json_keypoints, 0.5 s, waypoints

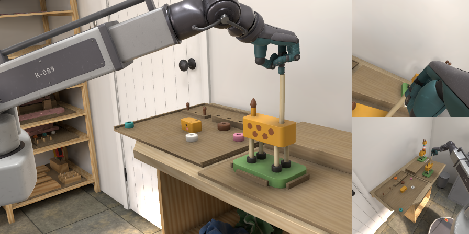R 683 -258 275, 31 11 -95, 95 -3 30, 0, tips 22 45 80, 17 51 120, 6 37 87, -9 32 78, -19 32 71. Base. Camera 102 -1016 447, 37 89 -27, 91 -40 -6
{"arm": {"points": [645.9, -272.1, 388.0, 673.1, -258.1, 271.6, 692.1, -258.7, 277.6], "thumb": [21.6, 44.8, 80.1], "index": [17.4, 51.4, 119.6], "middle": [6.1, 36.5, 87.1], "ring": [-8.6, 31.6, 78.1], "little": [-19.2, 31.9, 71.1]}, "base": [0.0, 0.0, 0.000]}

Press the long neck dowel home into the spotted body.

{"arm": {"points": [648.8, -270.1, 386.5, 673.5, -256.0, 269.5, 692.7, -256.6, 275.2], "thumb": [21.7, 45.4, 80.6], "index": [18.3, 47.3, 118.4], "middle": [6.3, 36.4, 87.4], "ring": [-8.6, 31.6, 77.8], "little": [-18.7, 32.0, 71.2]}, "base": [-0.1, -0.1, 0.000]}
